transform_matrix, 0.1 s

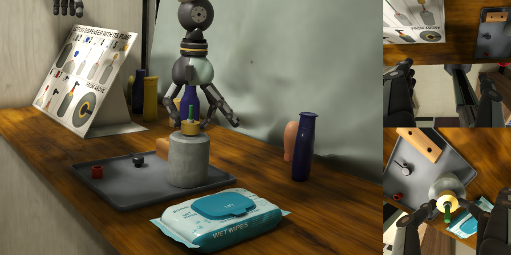R 573 -153 150, 0 0 -100, 77 -64 0, 39, tips 0 -29 145, 23 100 132, 0 28 146, -23 102 130. L 419 246 374, 0 0 -100, 0 -100 0, 126, tips 0 76 145, 23 -74 147, 0 -74 147, -23 -74 147. Base. Camera 93 -951 389, 50 83 -26, 86 -51 5
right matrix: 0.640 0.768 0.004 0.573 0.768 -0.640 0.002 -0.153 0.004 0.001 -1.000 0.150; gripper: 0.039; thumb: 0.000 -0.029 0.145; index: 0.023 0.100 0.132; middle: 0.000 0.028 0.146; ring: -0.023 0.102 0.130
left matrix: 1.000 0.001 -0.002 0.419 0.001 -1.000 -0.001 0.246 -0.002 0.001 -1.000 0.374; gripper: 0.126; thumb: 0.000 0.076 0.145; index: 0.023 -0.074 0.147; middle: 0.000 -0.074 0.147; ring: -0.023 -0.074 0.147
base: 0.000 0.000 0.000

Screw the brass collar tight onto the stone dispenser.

right matrix: 0.817 0.577 0.003 0.573 0.577 -0.817 0.001 -0.154 0.003 0.001 -1.000 0.149; gripper: 0.021; thumb: 0.000 0.003 0.131; index: 0.023 0.095 0.136; middle: 0.000 -0.019 0.120; ring: -0.023 0.096 0.135
left matrix: 1.000 0.001 -0.001 0.419 0.001 -1.000 0.000 0.246 -0.001 0.000 -1.000 0.374
